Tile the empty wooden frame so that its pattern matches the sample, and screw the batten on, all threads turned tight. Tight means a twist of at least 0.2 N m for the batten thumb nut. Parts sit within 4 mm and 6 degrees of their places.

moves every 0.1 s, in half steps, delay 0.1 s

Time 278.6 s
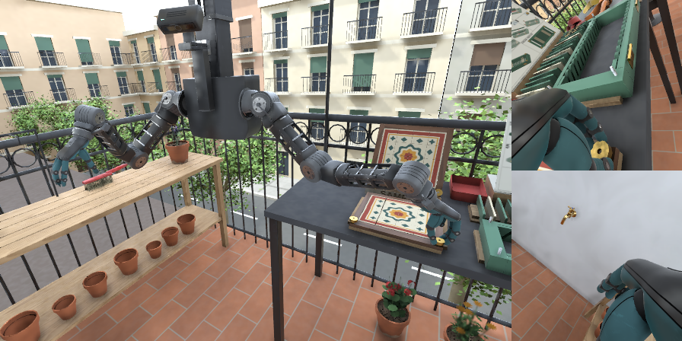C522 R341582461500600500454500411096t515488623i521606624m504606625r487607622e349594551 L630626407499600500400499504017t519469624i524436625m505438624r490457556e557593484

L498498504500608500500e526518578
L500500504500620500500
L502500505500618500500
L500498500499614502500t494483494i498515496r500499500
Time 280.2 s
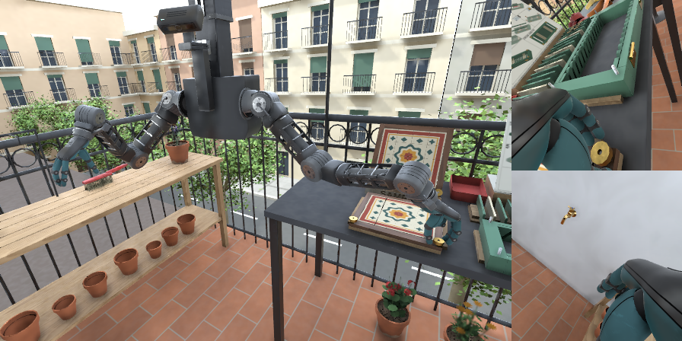C522 R341582461500600500454500411096t515488623i521606624m504606625r487607622e349593551 L630626407499600499403499474036t515478624i523428626m506427625r490460565e556588477

L502496501501456498500t500488500i500513500m500512500
Li500507500m500512500
Lt501500499i500505500
L501502503503500499500t501490497i499505498m500502498r500500499
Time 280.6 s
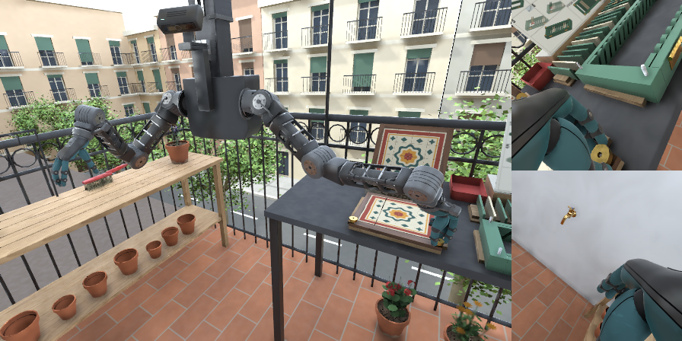C522 R341582461500600500454500411096t515488623i521606624m504606625r487607622e349593551 L630625407500600500410499456021t515475625i524439626m506439627r490460566e556584472

Lt501481495i499508497m500504497r500500497
Lt502472492i498510496m500507496
L501500503500502500500i498511496m500508496r500500497
L501500503500530500500m500509496r500500497
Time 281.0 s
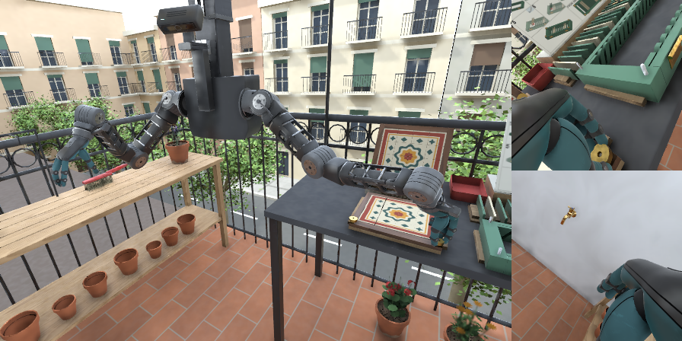C522 R341582461500600500454500411096t515488623i521606624m504606625r487607622e349593551 L630626407500600500410500457018t515472625i524439626m506439625r490460563e556584472

L501502503500572500500t501475492i498512496r500500497
L503502504500602500500r500500497
L501500503500614500500m499507497r500499497e522544598
L500500500499618502500t498476492i498514495m499504498r500499497
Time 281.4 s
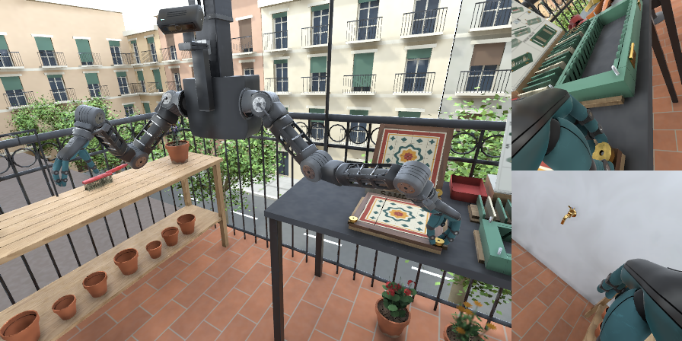C522 R341582461500600500454500411096t515488623i521606624m504606625r487607622e349594551 L630626407500600501401499516016t520471625i524437626m506443624r490459559e558594487

L502498501499620502500t496479493m500503498
L501498498498588499500t494492498i499507498m501500500r500501500
L500496496498542499500t494503501i500501500m501498501r500501502
Lt493506501i500499499m501494501
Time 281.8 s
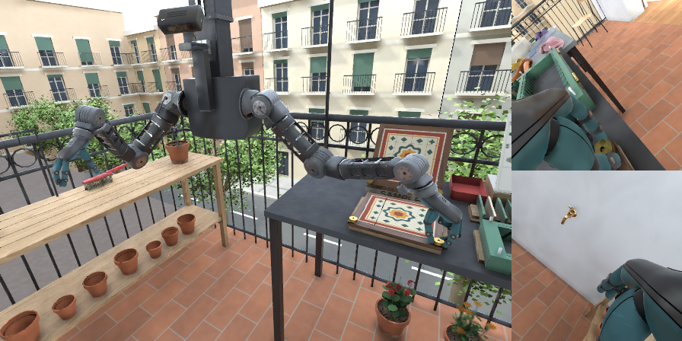C522 R342582462500600500454500411096t515488623i521606624m504606625r487607622e349594550 L631626408500600501427499568015t525470625i525434627m505446623r490460558e563595498

L495498493t496506500i499498499m500492501
Lt496513499i500489498m500482501r500500502
Lt495510500i499488500m500480501r500500504
Lt496506500i500493500m501486501r500500505
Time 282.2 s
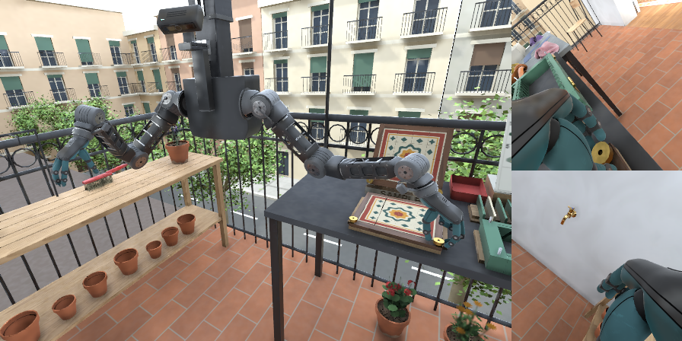C522 R341582461500600500454500411096t515488623i521606624m504606625r487607622e349594551 L630626407500600501428499569041t518482625i524425625m506427625r490460561e563594497

Lt497501500m501496501r500500504
L500500500500498500500r500500503
L500500500500488500500m500502500
L500498500500480500500t499507500i500493500m500493500
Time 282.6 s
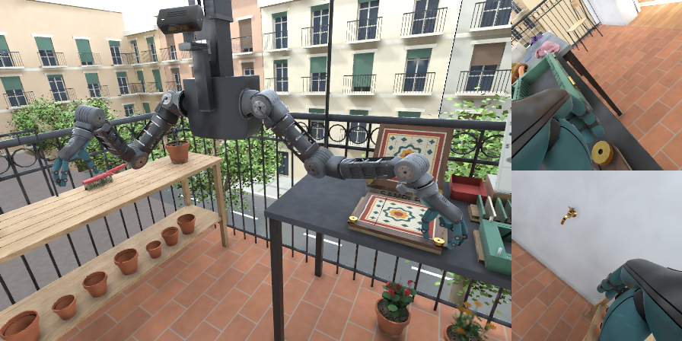C522 R341582461500600500454500411096t515488623i521606624m504606625r487607622e349594551 L630626407500600501426499567045t516483625i524423626m507423626r490460566e563595497

L500490500
L499478502500494500500t500506500
L497458505
L487438511
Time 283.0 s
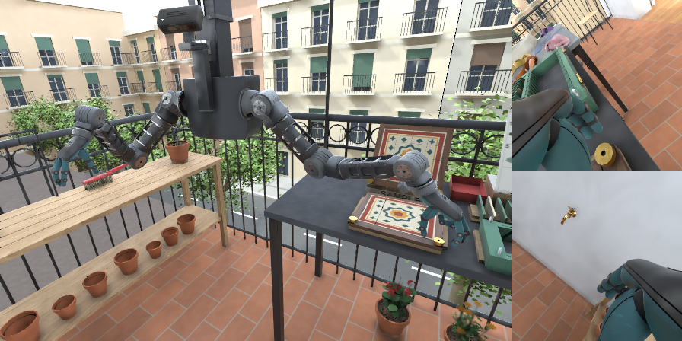C522 R341582461500600500454500411096t515488623i521606624m504606625r487607622e349594551 L630621408500600500421499562059t515490625i524416626m507416626r490460566e562594496

L471418525
L452412542
L438416555e494514536
L431430561e492518536
